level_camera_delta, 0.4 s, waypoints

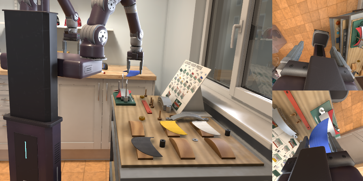R 6 248 1506, 0 100 1, -99 0 13, 65. L -405 165 1622, 0 100 0, 95 0 -30, 94. Base. Camera 455, 1 24 97, 100 -6 0

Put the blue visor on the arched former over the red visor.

R451538493500500500490 L499500499500500500500 B500500500
